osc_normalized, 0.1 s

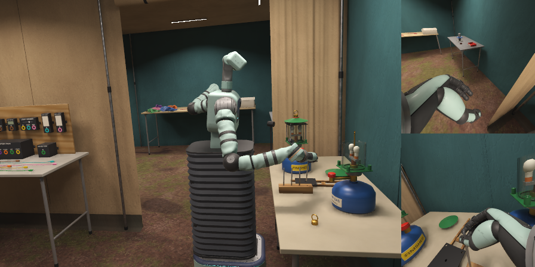R 459 -257 179, -6 85 -52, 100 6 0, 1, tips 13 33 104, 18 48 104, 3 46 102. L -3 621 387, 65 -19 -74, -8 -98 19, 30, tips 13 -18 104, 18 -61 105, 3 -60 105. Base. Camera 244 -1858 638, -20 96 -18, 98 19 -7

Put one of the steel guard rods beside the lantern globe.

[0.017, -0.079, 0.104, -0.013, 0.007, -0.042, 1.00, 0.000, 0.000, 0.000, 0.000, 0.000, 0.000, 0.000, 0.000, 0.000, 0.000, 0.000, 0.000, 0.000, 0.000, 0.000, 0.25, 0.000, 0.000, 0.000, 0.000, 0.000, 0.000, 0.000, 0.000, 0.000, 0.000, 0.000, 0.000]
